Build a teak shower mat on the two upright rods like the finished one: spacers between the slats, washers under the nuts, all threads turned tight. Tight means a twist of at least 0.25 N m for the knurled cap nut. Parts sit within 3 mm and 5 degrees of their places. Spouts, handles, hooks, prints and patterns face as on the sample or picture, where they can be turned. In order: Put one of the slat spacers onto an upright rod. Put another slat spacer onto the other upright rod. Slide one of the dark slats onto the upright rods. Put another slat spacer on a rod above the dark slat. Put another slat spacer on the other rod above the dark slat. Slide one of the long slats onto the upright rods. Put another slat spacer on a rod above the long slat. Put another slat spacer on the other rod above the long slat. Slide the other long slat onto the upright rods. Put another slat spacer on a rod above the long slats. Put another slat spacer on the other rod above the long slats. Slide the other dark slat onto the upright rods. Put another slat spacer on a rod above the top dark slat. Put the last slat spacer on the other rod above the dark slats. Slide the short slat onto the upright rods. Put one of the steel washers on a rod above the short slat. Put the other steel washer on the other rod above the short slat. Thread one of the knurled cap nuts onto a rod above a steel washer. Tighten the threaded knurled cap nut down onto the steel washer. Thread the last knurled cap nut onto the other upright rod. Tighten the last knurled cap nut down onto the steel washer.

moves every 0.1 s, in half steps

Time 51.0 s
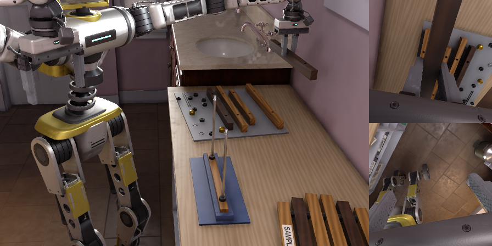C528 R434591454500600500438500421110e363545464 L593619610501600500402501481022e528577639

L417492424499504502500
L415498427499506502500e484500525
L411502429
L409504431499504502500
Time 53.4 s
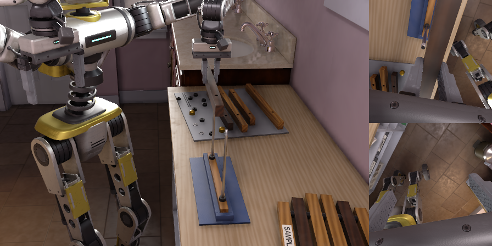C528 R434591454500600500438500421110e363545464 L521621547500600500400500493022e533569620

L517508423
L518508419
L518508421
L515506436
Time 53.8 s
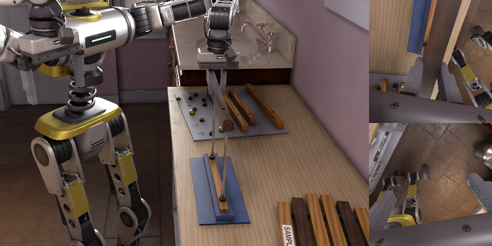C528 R434591454500600500438500421110e363545464 L525623530499600501400499493022e534569603

L513504452
L509506472
L503508485e498496486
L501510496
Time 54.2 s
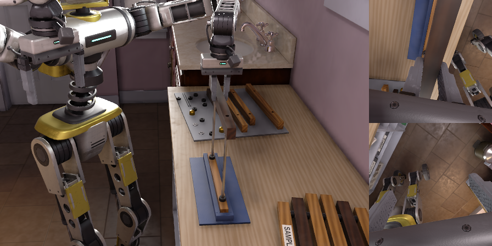C528 R434591454500600500438500421110e363545464 L527625524500600500400500493022e534569596

L498510499
L500512500
L500510500
L500510500
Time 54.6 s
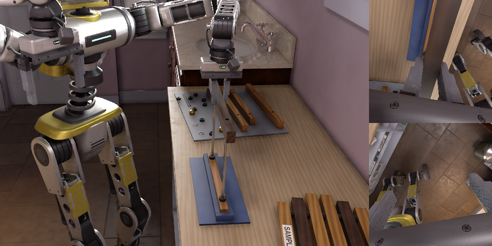C528 R434591454500600500438500421110e363545464 L527627524500600500400500493022e534570596

L500510500
L502506501
hold
hold
hold
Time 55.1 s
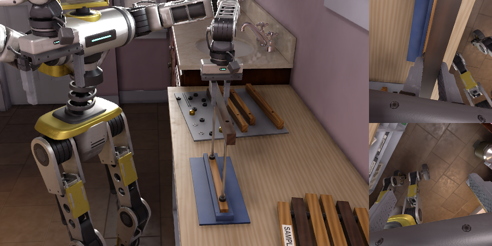C528 R434591454500600500438500421110e363545464 L527628525500600500400500493022e534571596

L498518499
L498542499
L499566502
L500580500
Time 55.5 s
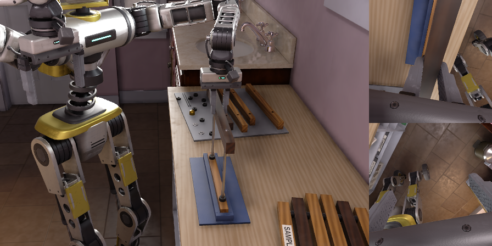C528 R434591454500600500438500421110e363545464 L527635524500600500400500493022e535575596

L500590500
L500592500
L500592500
L500590500e499538487
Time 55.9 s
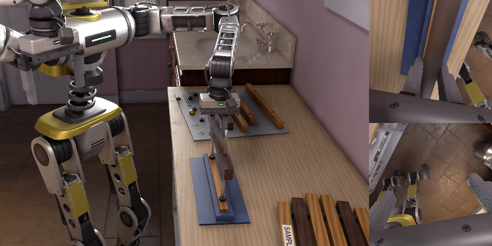C528 R434591454500600500438500421110e363545464 L527657524500600500400500493022e536584594

L500588500e499536484
L500584500
L500570500
L500554500
